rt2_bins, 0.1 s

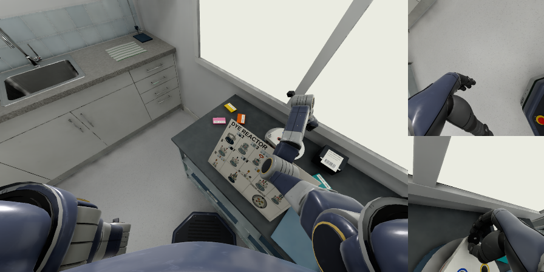R 581 -478 982, 0 0 -100, 21 -98 0, 17, tips 15 32 124, 24 63 125, 6 64 125, -9 40 58, -21 40 52. L 29 467 594, -38 -44 -81, -38 -72 57, 96, tips 15 12 123, 21 -106 124, 4 -106 125, -13 -107 122, -28 -104 102. Base. Camera 105 3 1570, 57 2 -82, 4 -100 0

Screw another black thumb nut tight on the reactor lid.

0 128 128 128 128 127 96 250 128 128 128 128 128 128 128 128 128 128 128 128 128 128 128 128 128 128 128 128 128 0 128 128 128 128 128 128 128 128 128 128 128 128 128 128 128 128 128 128
